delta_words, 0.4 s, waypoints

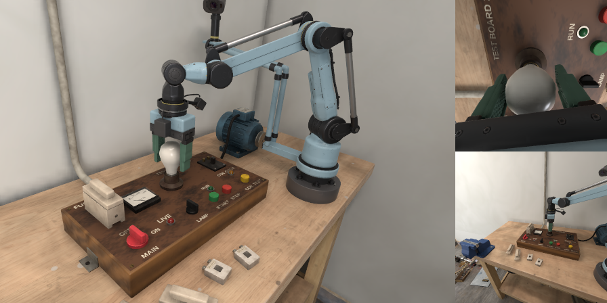R -107 330 629, 0 100 0, 88 0 -48, 69. Camera 1340, 4 42 91, 100 -9 0

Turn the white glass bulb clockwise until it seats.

R right 0 ccw 42
